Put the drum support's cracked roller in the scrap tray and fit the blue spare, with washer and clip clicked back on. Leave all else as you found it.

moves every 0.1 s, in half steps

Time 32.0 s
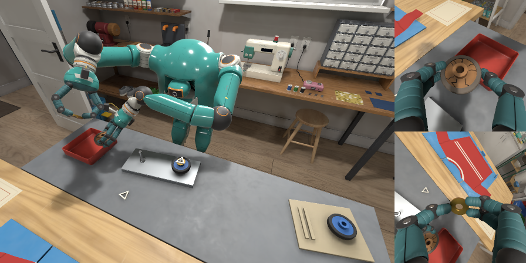C540 R411581362489568427422449465023t500476629i512516630m488517631e373571457 L406626392429565472471510595065t500545645i512466647m488460647e522605393

L403516529498488501500
L404518531500492500500
L409518527500494500500
L420520522
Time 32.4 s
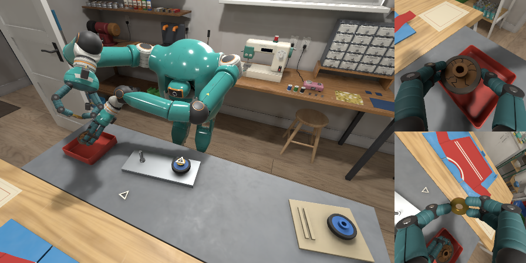C540 R411581362489568427422449465023t500476629i512516630m488517631e373571457 L386630398431565468466510593065t500545645i512466647m488460647e501604402

L433516520
L453512513
L471508508500498500500
L487502502
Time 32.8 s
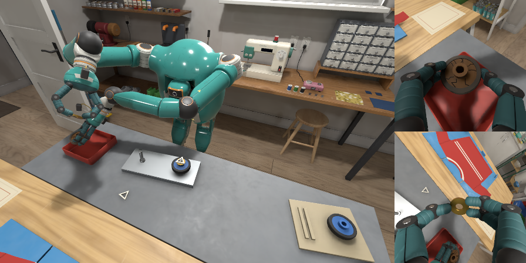C540 R411581362489568427422449465023t500476629i512516630m488517631e373571457 L376633401431565467465511593065t500545645i512466647m488460647e491603409

hold
hold
L500500500
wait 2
L503510500498500501500
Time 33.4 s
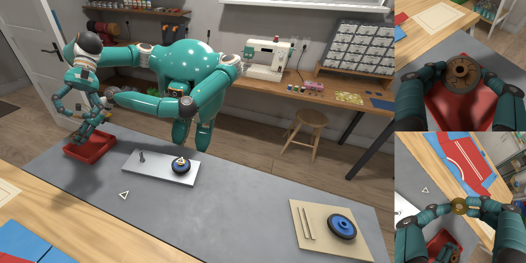C540 R411581362489568427422449465023t500476629i512516630m488517631e373571457 L376632401431565467465511593065t500545645i512466647m488460647e491603409

L503522500498500504500
L502536499496500505500
L502546499495500503500
L503552500497500502500
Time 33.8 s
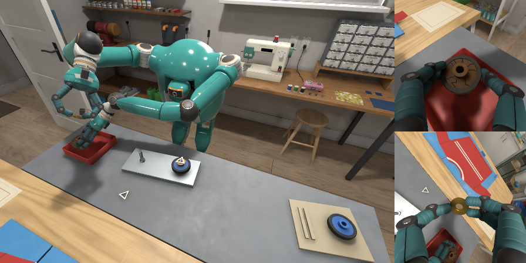C540 R411581362489568427422449464023t500476629i512516630m488517631e373571457 L376639401430562465465512593065t500545645i512466647m488460647e492608410

L503548500
L501536502
L500524500t500486499i500509499m500512499
L500512500t500495500i500503500m500504500
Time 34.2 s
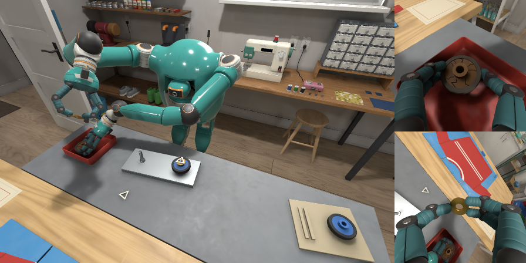C540 R411581362489568427422449465023t500476629i512516630m488517631e373571457 L377647401429561465464512593065t500545646i512466647m488459647e493613411

L500506500t500501500i500499500m500499500
L500506500500500500500t500502500i500498500m500498500
Lt500503500i500496500m500497500
L500502500t500504500i500496500m500497500
